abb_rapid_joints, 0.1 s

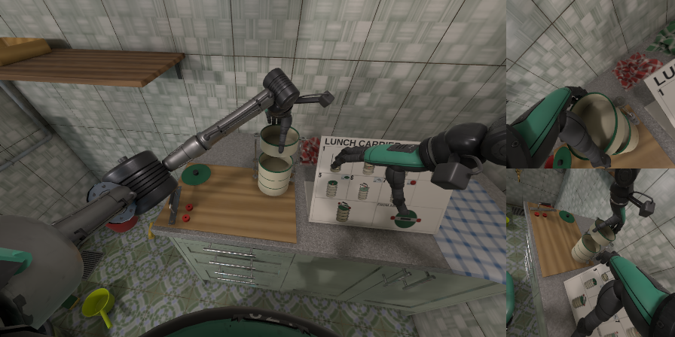R joints 138 81 -139 133 -90 48 -172, 376 -198 1182, 0 0 -100, 73 68 0, 96, tips 15 -33 109, 21 126 110, 3 127 111, -13 127 108, -30 122 87. L joints 61 10 -53 81 25 -88 50, 581 -9 1159, 1 -2 -100, -100 0 -1, 96, tips 16 22 118, 22 -111 121, 4 -112 122, -12 -108 121, -28 -104 102. Torso joints 445. Base. Head 8 45. Camera 82 11 1507, 70 10 -71, 14 -99 0
T_ROB_R: MoveAbsJ [138.5,80.5,-138.9,132.7,-90.2,47.9,-172.2], vmax, fine, tool0;
T_ROB_R: g_MoveTo 96.0;
T_ROB_R: Set_thumb [15.0,-33.2,109.2];
T_ROB_R: Set_index [20.8,126.0,110.4];
T_ROB_R: Set_middle [3.5,126.7,111.4];
T_ROB_R: Set_ring [-12.7,127.3,107.7];
T_ROB_R: Set_little [-29.8,122.3,86.8];
T_ROB_L: MoveAbsJ [61.3,9.8,-53.3,80.9,25.1,-87.9,49.7], vmax, fine, tool0;
T_ROB_L: g_MoveTo 96.0;
T_ROB_L: Set_thumb [15.9,21.9,118.2];
T_ROB_L: Set_index [22.0,-110.9,120.6];
T_ROB_L: Set_middle [4.3,-112.0,121.9];
T_ROB_L: Set_ring [-12.2,-108.4,120.8];
T_ROB_L: Set_little [-28.0,-104.4,101.5];
Set_torso [444.8];
Set_base [0.0,0.0,0.0];
Set_head [8.1,44.9];

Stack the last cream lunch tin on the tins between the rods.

T_ROB_R: Set_thumb [15.4,-32.7,110.1];
T_ROB_R: Set_index [20.8,126.6,109.7];
T_ROB_R: Set_middle [3.5,126.8,111.4];
T_ROB_R: Set_little [-30.0,122.5,86.6];
T_ROB_L: MoveAbsJ [61.3,9.8,-53.3,80.8,25.0,-87.8,49.7], vmax, fine, tool0;
T_ROB_L: Set_thumb [13.1,11.8,121.2];
T_ROB_L: Set_index [20.7,-92.2,125.6];
T_ROB_L: Set_middle [5.2,-106.1,122.9];
T_ROB_L: Set_ring [-11.3,-100.8,122.8];
